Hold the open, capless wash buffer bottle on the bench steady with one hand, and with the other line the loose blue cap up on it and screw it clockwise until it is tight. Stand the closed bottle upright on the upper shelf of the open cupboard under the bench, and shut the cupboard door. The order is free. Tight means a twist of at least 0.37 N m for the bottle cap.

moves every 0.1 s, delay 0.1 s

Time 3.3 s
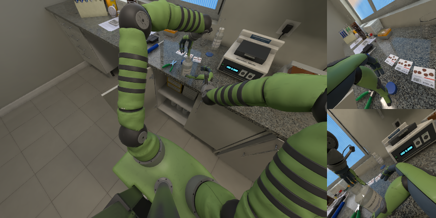C560 R549620388451534580585498553108t515480643i523602644m506603644e574533270 L540621435500600500546500411065t515499645i523419643m506419643e476542355

hold
L500498498
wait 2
R495503507t500503500i500497500m500497500 L500511500t500497500i500503500m500503500e500506507
R490508516t500504500i500495500m500495500 L501524502t500496501i499502500m500501500
R485511525t500504500i500495500m500495500 L500534502t500484503i499510499m500505500
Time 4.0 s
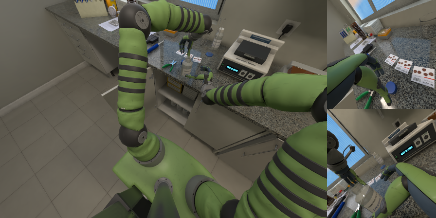C560 R548621390451534580585498553103t515482643i523600644m506600644e572535272 L540624436499600500546500411061t515497645i523421643m506421643e476543357

R483509528t500503502i500495500m500495500 L501535501t500499500i500501500m500500501
R482506528t500503501m500496500 L500529499t500489501i500507499m500505499
R482504527t500502502 L500522499t500506498i500498501m500501500
R484502524 L500512498t500504499
R487501520t500502500i500499500e485511513
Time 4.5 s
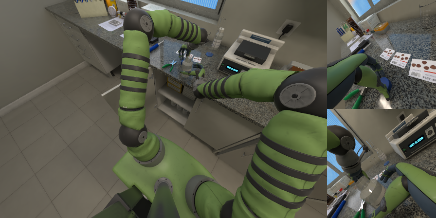C560 R540625403451535580585498553095t515485645i523595644m506595644e566541281 L540637436499600500545500411053t515492646i523425644m506424643e478547359

R492500511t500503498
R496500504 L500499499
Rt500501498
hold
hold
Rt500503500i500497500m500497500 Lt500497500i500503500m500502500
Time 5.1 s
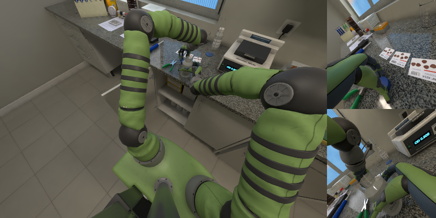C560 R538625406451534580585498553093t515487643i523594644m506594644e564543283 L540637436500600500545500411056t515495646i523424644m506424643e478547359

Rt500506501i500495500m500495500 Lt500495500i500505500m500505500
Rt500501500i500495500m500495500 Lt500495500
Ri500495500m500495500 Lt500495500i500505500m500504500
Ri500495500m500495500 Lt500495500i500505500m500504500
Ri500495500m500495500 Lt499500500i501500500m500501500
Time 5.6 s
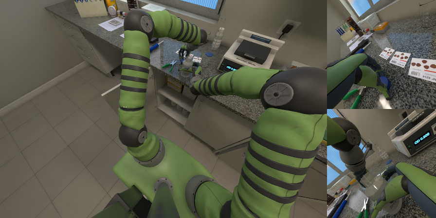C560 R538625406451534580585498553084t515488643i523587644m506587644e564543283 L540637436500600500545500411043t515487646i523430644m506429644e478547359

Ri500495500m500495500 Lt500487501i499508498m500504499
Ri500495500m501500500 Lt501471500i498517494m500508497
Ri500495500m500501500 Lt502458498i497524491m500512495
Rt500514504i500493499m500496499 Lm500513495
Rt500529506i499484497m500490498 Lt503460497i497526491m500516495
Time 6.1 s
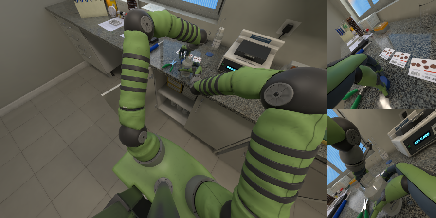C560 R538625406451534580585498553080t515489643i523582644m506585644e564543283 L540637436500600500545500411037t514481647i523431643m506429644e478547359

Rt501541506i498476495m500486497
Ri498475494m500486497 L500497498
Ri498474494m499485497 L500487498500498500500
L500473498500495500500
Rt502531503 L501459498501491499500t505462497m500517494
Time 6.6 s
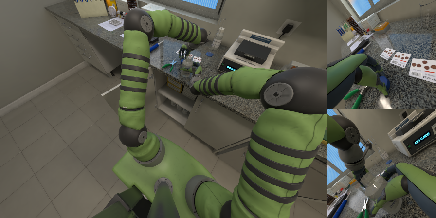C560 R538625406451534580585498553070t515498646i523582644m506584644e564543283 L540633436500600500548500412036t513481647i523431644m506429644e478546358

L501451496501487500500
L501448494500484500500
L501447492500481500500e512498496
L500447491500480500500
L500449490500479500500
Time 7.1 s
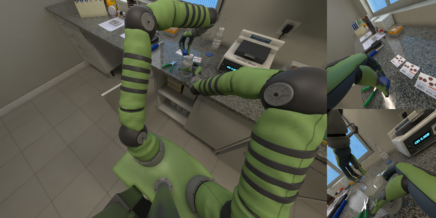C560 R538625406451534580585498553070t515498646i523582644m506584644e564543283 L540611434500600500568500427036t514481648i523431644m506429644e481543355

L500453486500479501500
L501459480500479501500t505462496
L502472466500480501500
L501485455500481500500
L501495450500483500500
